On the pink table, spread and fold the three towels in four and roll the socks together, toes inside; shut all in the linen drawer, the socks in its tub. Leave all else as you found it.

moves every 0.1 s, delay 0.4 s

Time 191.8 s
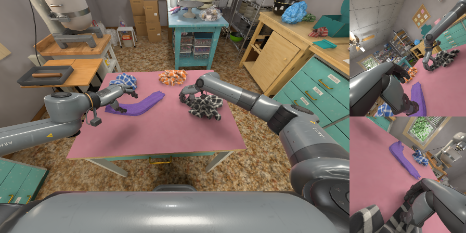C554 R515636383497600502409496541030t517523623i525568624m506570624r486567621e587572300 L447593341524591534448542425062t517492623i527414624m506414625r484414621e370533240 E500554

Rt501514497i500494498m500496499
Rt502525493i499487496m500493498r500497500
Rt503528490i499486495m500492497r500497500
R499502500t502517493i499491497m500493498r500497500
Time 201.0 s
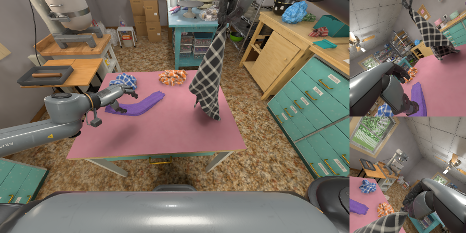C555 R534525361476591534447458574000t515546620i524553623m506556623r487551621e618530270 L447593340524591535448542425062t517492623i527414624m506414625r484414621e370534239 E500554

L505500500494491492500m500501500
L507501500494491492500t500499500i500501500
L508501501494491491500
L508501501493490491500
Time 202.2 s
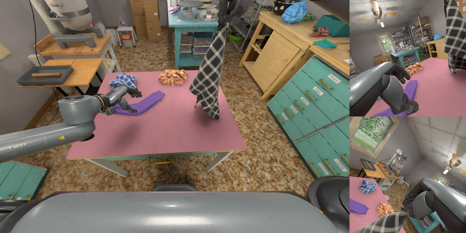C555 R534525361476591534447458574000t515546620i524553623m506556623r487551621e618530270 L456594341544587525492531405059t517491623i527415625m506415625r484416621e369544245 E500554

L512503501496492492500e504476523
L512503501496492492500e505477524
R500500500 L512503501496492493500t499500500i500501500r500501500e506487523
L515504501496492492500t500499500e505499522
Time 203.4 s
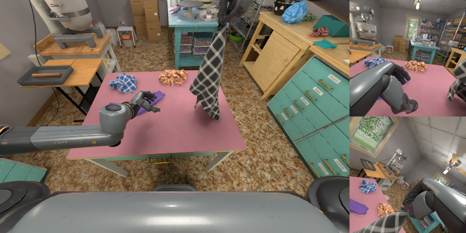C555 R534525361476591534447458574000t515546620i524553623m506556623r487551621e618530270 L478598343565568534541507409053t517488624i527418624m506418625r484418621e376555272 E500554

L534513506504491493500t500501500i500501500m500502500r500501500e543561502
L533516509504492493500t500501500r500501500e544554496
L531518512504493494500t500501500m500501500r500501500e544547492
L529519513504494495500i500501500m500501500e543540488
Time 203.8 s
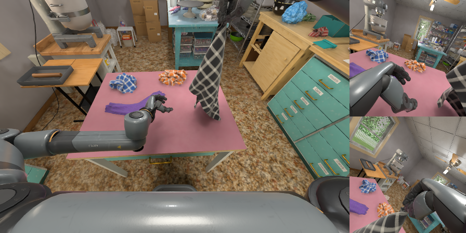C555 R534525361476591534447458574000t515546620i524553623m506556623r487551621e618530270 L492602346568558546556500417048t517485624i527420625m506420625r484420621e390580279 E500554

L528520513504495496500i500501500r500501500e542533486
L525518512504496497500t500495500i500502500m500501500e539527485
L521515511504496497500t500499500i500501500e533519489
L516512508503497498500e524511494
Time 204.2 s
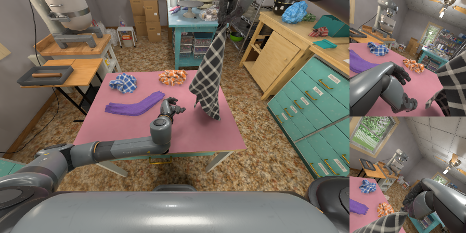C555 R534525361476591534447458574000t515546620i524553623m506556623r487551621e618530270 L506609351566549557565499424048t517485624i526421625m506421625r485421621e410601276 E500554

L511508505502499499500e516506496
L505504502
hold
L500500500
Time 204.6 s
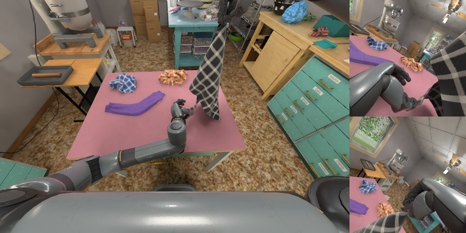C555 R534525361476591534447458574000t515546620i524553623m506556623r487551621e618530270 L516617357564542564570500429044t517483624i526423625m506422625r485422621e424610272 E500554

hold
hold
L502501502
L504502505
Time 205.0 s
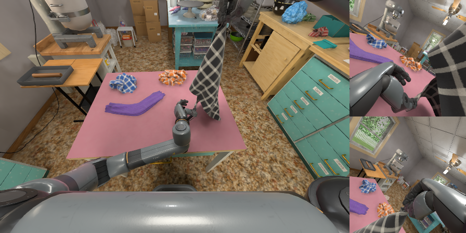C555 R534525361476591534447458574000t515546620i524553623m506556623r487551621e618530270 L518619358564541565571500429045t517484624i526423625m506422625r485422621e426610271 E500554

L506504507e511503498
L508506509e516506494
L509506510
L510506511
L509506511
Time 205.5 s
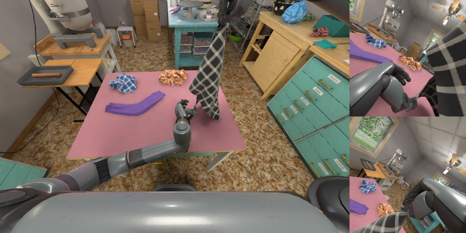C555 R534525361476591534447458574000t515546620i524553623m506556623r487551621e618530270 L519619359564541565571500429045t517484624i526423625m506422625r485422621e429611271 E500554

L508506509
L507504506
L504502504
L502501502
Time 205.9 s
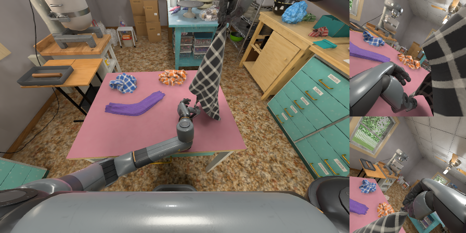C554 R534525361476591534447458574000t515546620i524553623m506556623r487551621e618530270 L523622364564541565571500429045t517484624i526423625m506422625r485422621e435611273 E500554

hold
hold
hold
hold
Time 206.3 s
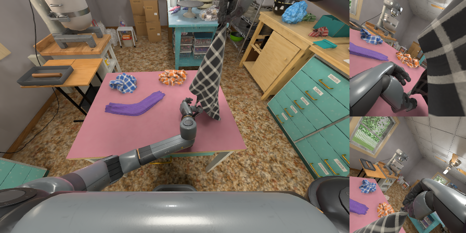C555 R534525361476591534447458574000t515546620i524553623m506556623r487551621e618530270 L526624366564541565571500429045t517484624i526423625m506422625r485422621e437611274 E500554

Lr500504500
Lt501493500i500504500m500502500
Lt500499500i500501500r500502500
Lt500495500i500503500r500501500
Lt501486497i499508499m500505499
Lt500499500i500501500m500501500
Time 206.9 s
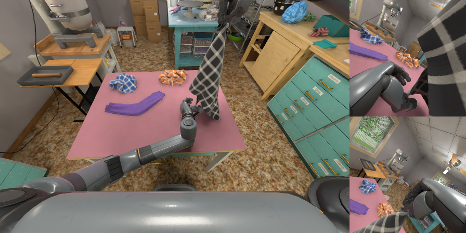C555 R534525361476591534447458574000t515546620i524553623m506556623r487551621e618530270 L526624366564541564571500429043t517483624i526424625m506423625r485425621e437611274 E500554

Lt500493499i500505500m500504500r501506500
Lt499505501i500499500r500503500
Lt500495499i500504499m500502499r501506500
Lt500502501i500501500m500501500r500502500
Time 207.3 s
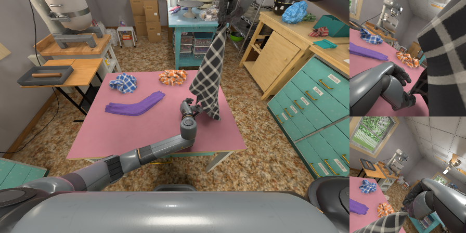C555 R534525361476591534447458574000t515546620i524553623m506556623r487551621e618530270 L526624366564541564571500429028t518473622i526430624m506426624r485425621e437611274 E500554

Lt500499500i500500501r500504500
Lt501489497i500506499m500504499r500503500
Lt500500501i500501500m500503500r500500499
Lt500494499i500504499r500502500
Lt499505502i500499501m500499501
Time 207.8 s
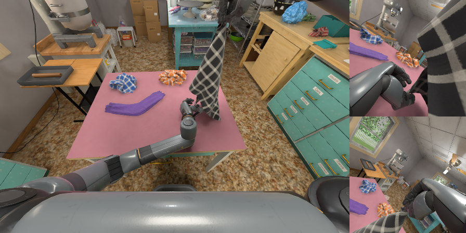C555 R534525361476591534447458574000t515546620i524553623m506556623r487551621e618530270 L526624366564541564571500429028t517474623i526431624m506429624r486432621e437611274 E500554

Lt500502501m500501501
Lt501493498i500504499m500503499r500503500
Lt500501500i500501500m500501500r500500499
Lt500498500i500504500m500505500r500503500
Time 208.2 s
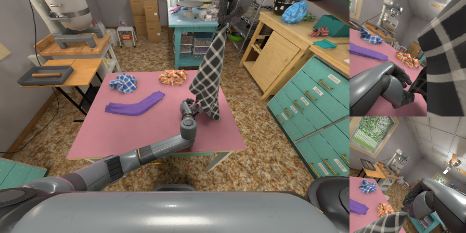C555 R534525361476591534447458574000t515546620i524553623m506556623r487551621e618530270 L526624366564541564571500429019t517469623i525435624m506431624r486434621e437611274 E500554

hold
Lm500505500
Lt500495499i500502499m500501499r500504500
Lt500501500i500500501m500501500r500500499
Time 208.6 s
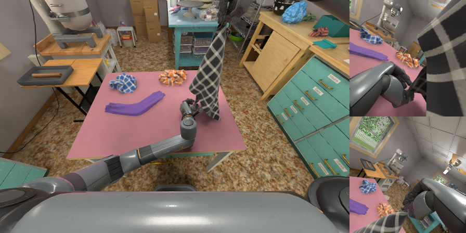C555 R534525361476591534447458574000t515546620i524553623m506556623r487551621e618530270 L526624366564541564571500429018t517469623i525436624m506434624r486436621e437611274 E500554

Lt500498500i500501500m500501500r500504500
Lt500494498i500504499m500502499
Lt501489497i499507498m500504499r500504500
Lt502484494i499509497m500505498
Lt503479491i499512495m500507498
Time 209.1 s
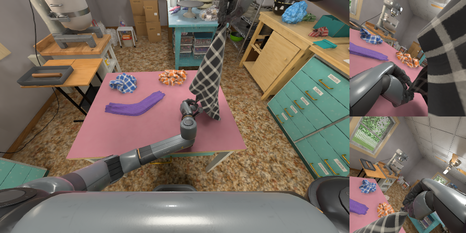C555 R534525361476591534447458574000t515546620i524553623m506556623r487551621e618530270 L526624366564541564571500429012t517467623i525439625m506438624r486440621e437611274 E500554

Lt503477489i499514494m500507497r500502500
Lm500507498
Lt504478489i499516494r500502500
Li499516493m500508497r500502500
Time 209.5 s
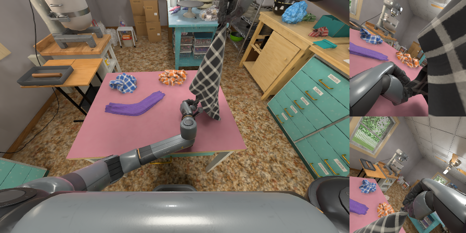C555 R534525361476591534447458574000t515546620i524553623m506556623r487551621e618530270 L526624366564541564571500429000t518458620i524444623m506443623r487444621e437611274 E500554

Lt504478489i499517493m500508497r500502500
Lm500509497r500502500
Li499518492
Lt505477488r500501500
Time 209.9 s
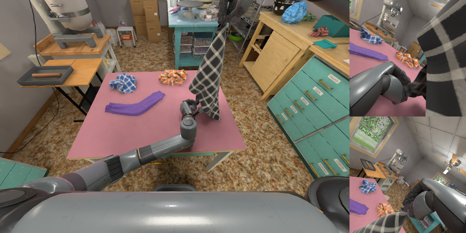C555 R534525361476591534447458574000t515546620i524553623m506556623r487551621e618530270 L526624366564541564571500429000t517455620i524444624m506443623r487446621e437611274 E500554

Lm500509496r500501500
hold
hold
hold
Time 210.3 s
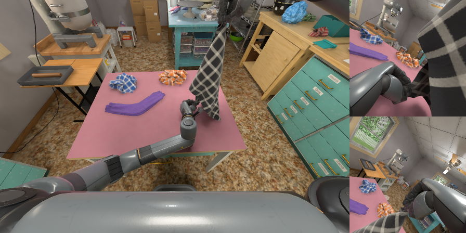C555 R534525361476591534447458574000t515546620i524553623m506556623r487551621e618530270 L526624366564541564571500429000t516455620i524444624m506444624r487448621e437611274 E500554

hold
hold
hold
L499499500
